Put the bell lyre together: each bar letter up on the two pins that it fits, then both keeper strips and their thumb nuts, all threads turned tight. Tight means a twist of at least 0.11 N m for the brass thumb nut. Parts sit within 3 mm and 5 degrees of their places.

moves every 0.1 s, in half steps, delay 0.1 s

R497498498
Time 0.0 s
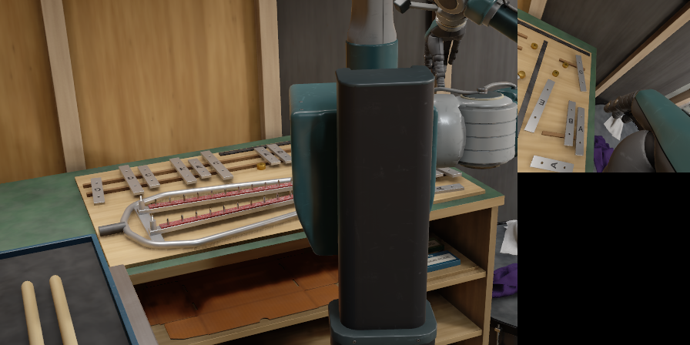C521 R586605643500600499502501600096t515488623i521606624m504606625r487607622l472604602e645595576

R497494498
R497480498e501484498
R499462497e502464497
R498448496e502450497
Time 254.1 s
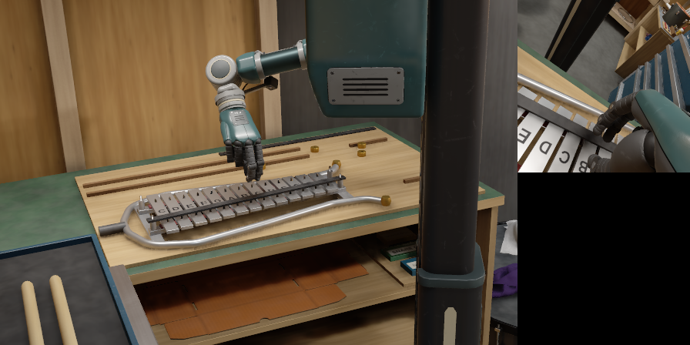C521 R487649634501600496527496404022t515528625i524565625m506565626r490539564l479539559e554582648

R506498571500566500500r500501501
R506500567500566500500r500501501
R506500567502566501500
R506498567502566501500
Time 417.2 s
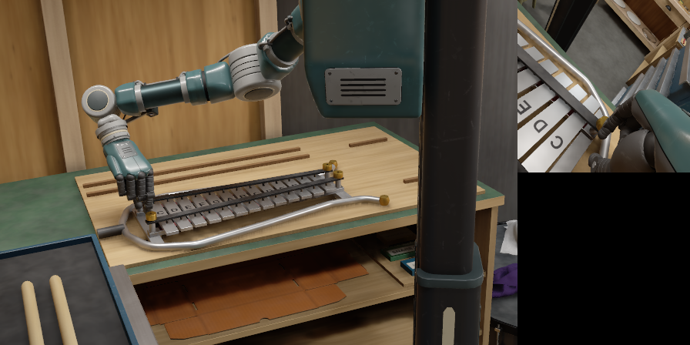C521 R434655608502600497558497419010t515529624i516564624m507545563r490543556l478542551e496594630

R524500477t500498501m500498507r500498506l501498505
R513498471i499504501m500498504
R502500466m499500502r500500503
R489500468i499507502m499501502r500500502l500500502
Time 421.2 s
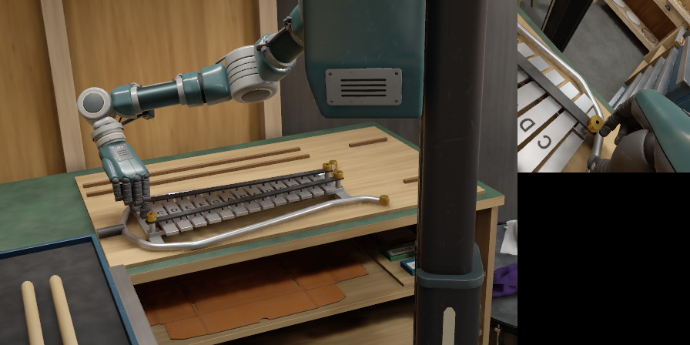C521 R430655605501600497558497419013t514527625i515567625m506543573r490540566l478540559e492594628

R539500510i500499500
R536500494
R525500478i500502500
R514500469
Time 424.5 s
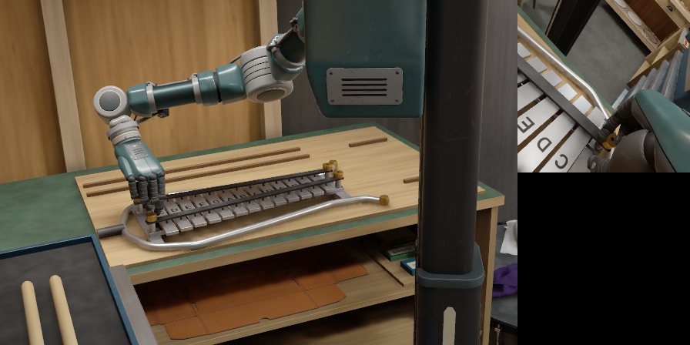C521 R438656605502600498558497419010t514527625i516562625m507543574r490541566l478540559e499596631

R483498471i499506501
R471498478i499505501
R467500492i499501500
R471500508i499498500
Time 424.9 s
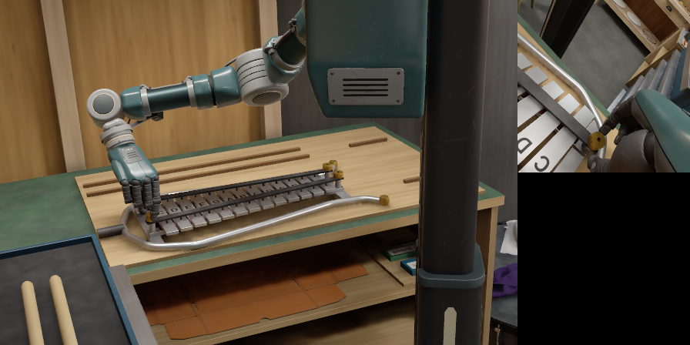C521 R434656600502600497558497419015t514527625i515570626m507543574r490541566l478540559e494596627

R481498519i500497500
R492498528i500496499
R507498530
R521498527i501495499
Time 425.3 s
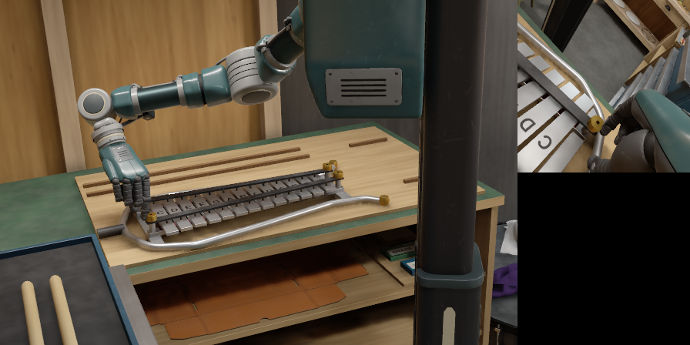C521 R430656604501600497558497419014t514527625i514570626m507543574r490541566l478540559e492595626

R537500520i501495499
R542500504
R533500485i500501500
R518498471e510502506
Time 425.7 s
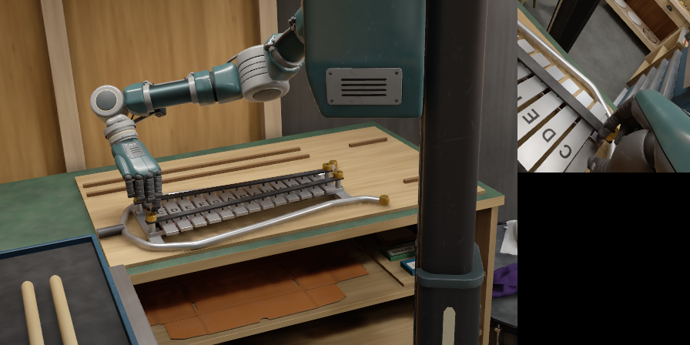C521 R437656608501600497558497418012t514527625i515564625m507543574r490541566l478540559e497595630

R505498468i500502501
R495498469i499503501
R484498472i499503501
R473498479i499502500
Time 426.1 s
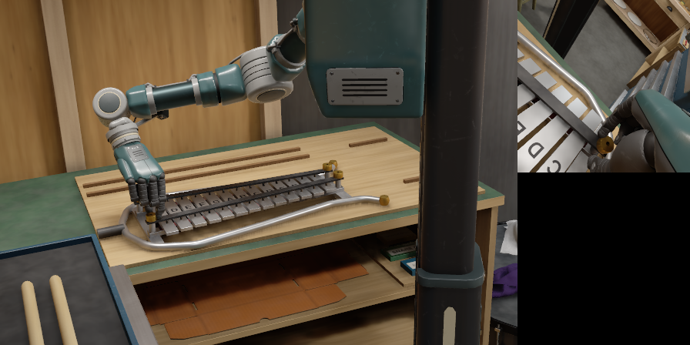C521 R438656602502600497558497419013t514527625i516568626m507543574r490541566l478540559e497596630

R469498493i499500500
R470500507i499497499
R480498521
R492498528i500496499
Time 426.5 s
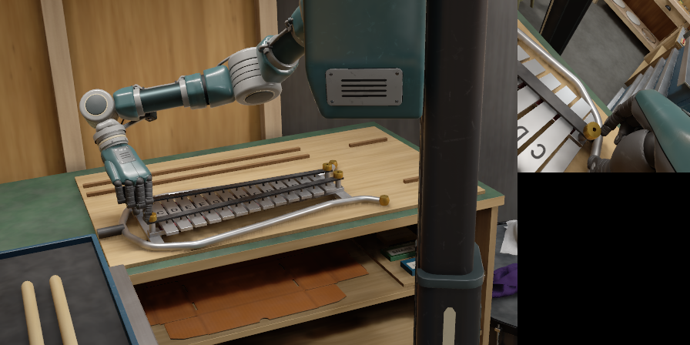C521 R431656601502600497558497419014t514527625i514569626m507543574r490541566l478540559e493595627

R507498530i500497499
R521500527i500496499
R536500517
R538498500
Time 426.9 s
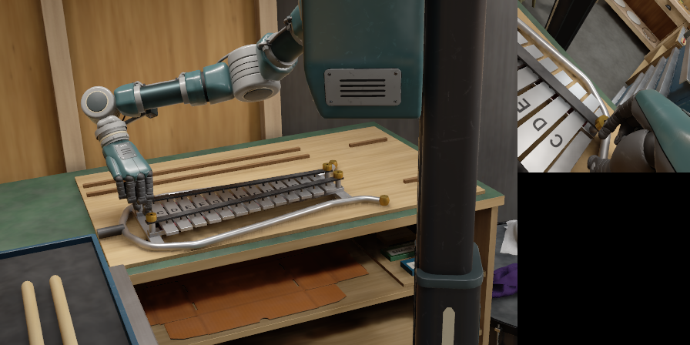C521 R433656607502600497558497418012t514527625i515564625m507543574r490541566l478540559e493594628

R530498485i500501501
R519500472i500502501
R507500469
R496500467
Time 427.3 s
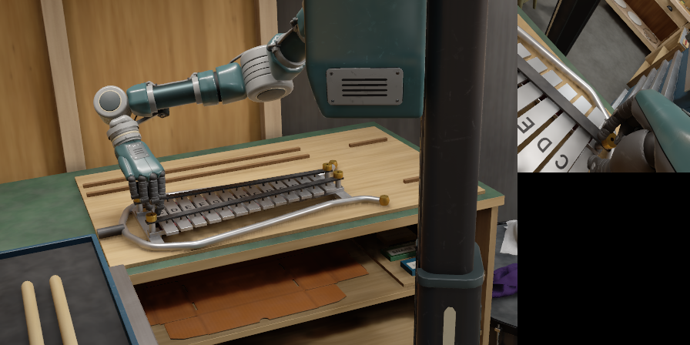C521 R438656604502600498558497419011t514527625i516563625m507543574r490541566l478540559e499596631

R484500472i499505501
R473498479
R467498492i499500500
R470498507
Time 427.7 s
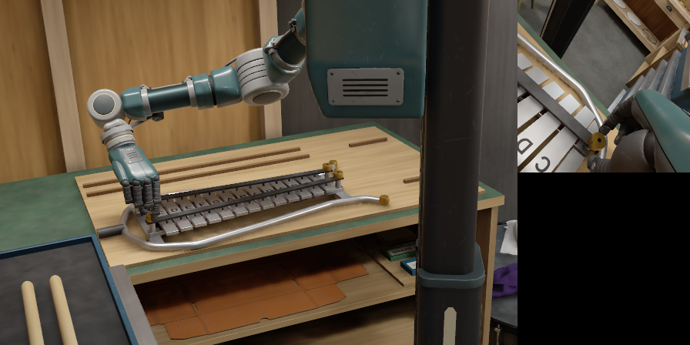C521 R435656600502600497558497419015t514527625i515570626m507543574r490541566l478540559e496596629

R480498518i499497499
R492498528i500496499
R507498530i500496499
R522498530i500495499
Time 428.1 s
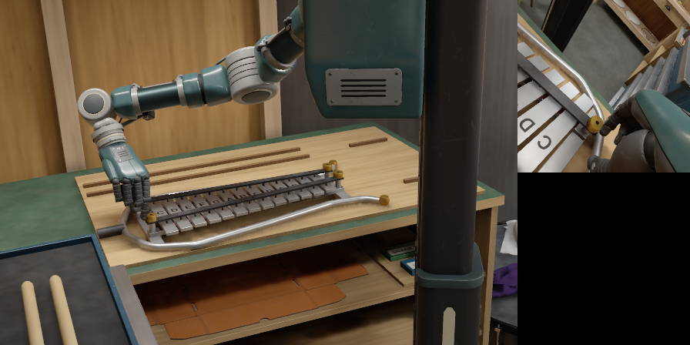C521 R430656604501600497558497419014t514527625i514570626m507543574r490541566l478540559e492595627

R537500520i501495499
R542498504
R535498484i500501500
R527500472
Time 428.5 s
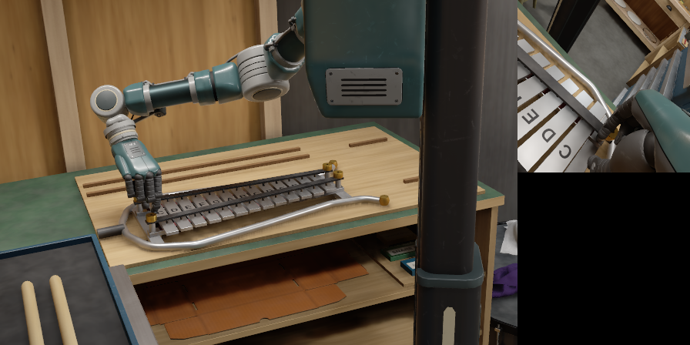C521 R438656607501600497558497418012t514527625i515565625m507543574r490541566l478540559e498595631

R515502464
R497502463
R488502469
R492500483
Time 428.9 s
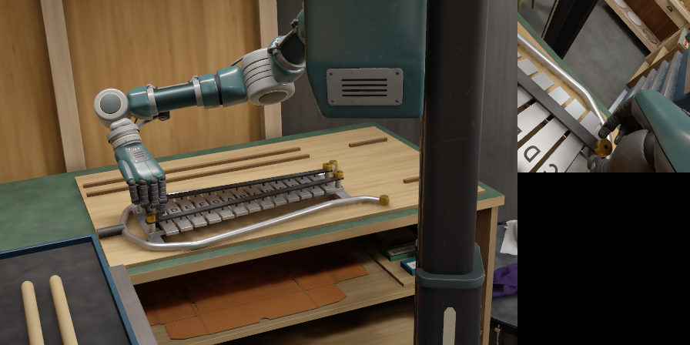C521 R438656601502600497558497419012t514527625i515565625m507543574r490541566l478540559e499597630

Ri500501501
R501498498
hold
Rt501504500i500496500
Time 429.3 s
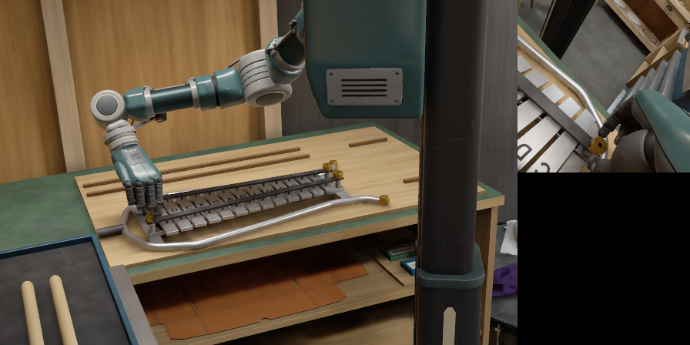C521 R437656600502600497558497419013t514527625i515567626m507543574r490541566l478540559e498597629

R502502497t500506500i500493500
R501502494t500506500i500493500
Rt500501499i500496499
Rt501511496i502488496m500500499r500500499l501500499
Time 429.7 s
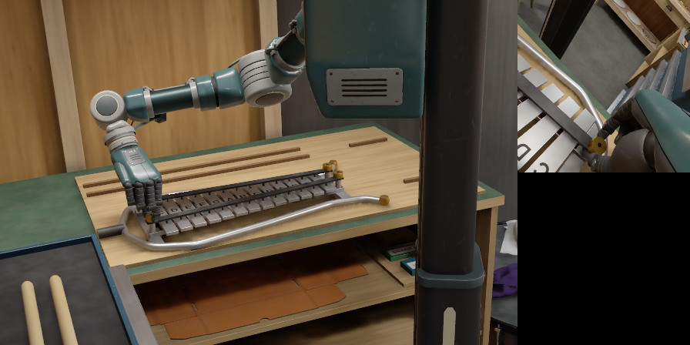C521 R437656600502600497558497419008t515530625i515563627m507543574r490541566l478540559e498597629

Rt502521492i504480492m500500497r500500497l501500497
R501500498t503528490i505474489
Rm500500497r500500497l501500497
Rm500500497r500500497
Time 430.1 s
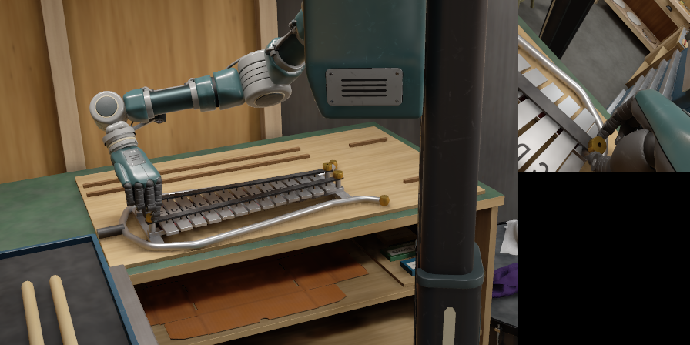C521 R437657600502600497558497419006t515532624i515561626m507543571r490540563l479540556e497597629

Rt502523492i504478492m500500497l500500498
Rt501515495i502485495m500500497r500500497l500500498
Rt501512496i502488496m500500497l500500498
R501500498502522501500m500500497r500501497l500501498
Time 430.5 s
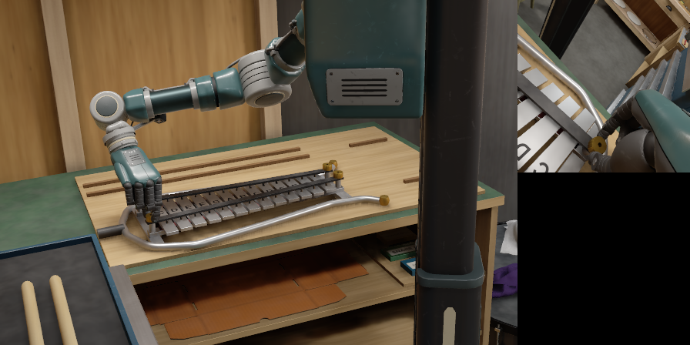C521 R437657600502600497558497419006t515531624i515562626m507544567r490540559l479540554e497597629

R501500498502560501500m500500497l500501498e548504525
R503500499500592500500t501514496i502486496m500500497r500501498
R503500499499604502500t502513496i502488496r500501498l500501499
R503498499499594502500t502515496i502485495m500501498l500501499
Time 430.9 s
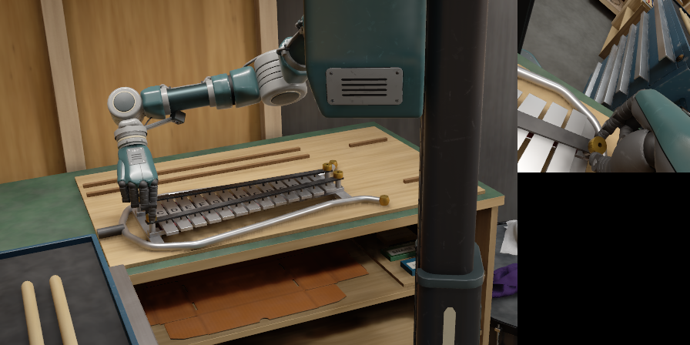C521 R437657600501600498508498400006t514531624i516562626m507544564r490541557l478541552e510599635

R503498499499576502500t504517495i503483494r499501499
R501500498499562502500t504520494i503480493r499501499
R501500498499556502500t505522492i504478491
R501498498502554501500t505520493i503480492
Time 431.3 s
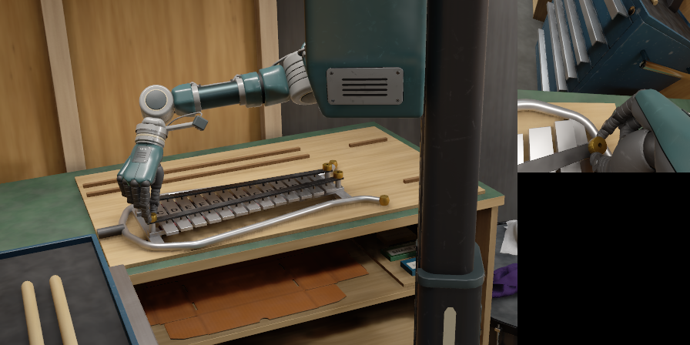C521 R437657600499600497462497408006t513532624i517561626m507545563r490542556l478542551e523599638

R501498498502554501500t505513496i501488496r500501500
R503498499499554502500i499489496
R503498499499556502500t506513497
R504498498500556500500t507514496i501487496
